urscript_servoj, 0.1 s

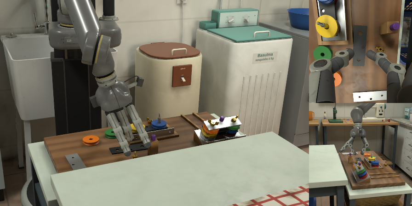R joints 11 56 21 79 -15 57 -21, 700 109 885, -4 31 -95, 99 12 -1, 27, tips 0 -27 176, 30 125 157, 0 24 178, -30 124 157. Torso joints 808. Camera 1827 -81 1439, -90 22 -37, 23 97 3
servoj([0.2002, 0.9856, 0.3752, 1.3720, -0.2641, 0.9996, -0.3673])
rq_move(209)
set_thumb([0.000, -0.027, 0.176])
set_index([0.030, 0.125, 0.157])
set_middle([0.000, 0.024, 0.178])
set_ring([-0.030, 0.124, 0.157])
set_torso([0.808])

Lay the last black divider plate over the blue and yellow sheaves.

servoj([0.1976, 1.0097, 0.3717, 1.3664, -0.2610, 0.9786, -0.3651])
set_thumb([0.000, -0.026, 0.176])
set_ring([-0.030, 0.124, 0.158])
